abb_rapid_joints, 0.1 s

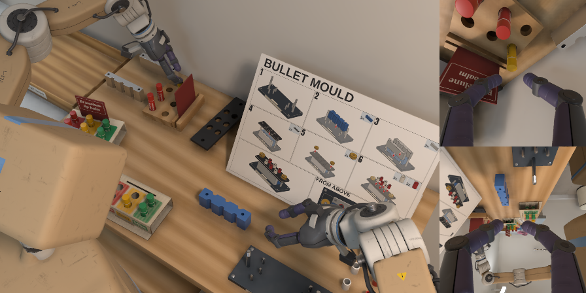R joints 124 51 -118 110 -32 40 -13, 380 -141 175, -6 74 -67, -100 -7 0, 24, tips 0 -21 146, 0 20 147. L joints 111 37 -114 55 -64 27 -13, 579 362 100, 32 -25 -91, 61 79 0, 28, tips 0 23 146, 0 -22 147. Torso joints 468. Base. Camera -34 -427 1009, 44 46 -77, 70 -71 -3
T_ROB_R: MoveAbsJ [124.4,50.7,-118.5,109.7,-32.0,40.5,-13.3], vmax, fine, tool0;
T_ROB_R: g_MoveTo 24.2;
T_ROB_R: Set_thumb [0.0,-20.9,146.0];
T_ROB_R: Set_index [0.0,19.9,146.7];
T_ROB_L: MoveAbsJ [110.7,36.8,-113.7,55.0,-63.9,26.6,-12.6], vmax, fine, tool0;
T_ROB_L: g_MoveTo 28.1;
T_ROB_L: Set_thumb [0.0,22.6,145.7];
T_ROB_L: Set_index [0.0,-22.1,146.7];
Set_torso [467.5];
Set_base [0.0,0.0,0.0];

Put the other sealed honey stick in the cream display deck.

T_ROB_R: Set_thumb [0.0,-20.7,146.5];
T_ROB_R: Set_index [0.0,20.2,146.8];
T_ROB_L: MoveAbsJ [110.7,37.2,-113.4,55.7,-63.9,26.2,-12.4], vmax, fine, tool0;
T_ROB_L: g_MoveTo 28.7;
T_ROB_L: Set_thumb [0.0,23.4,145.8];
T_ROB_L: Set_index [0.0,-22.5,146.7];
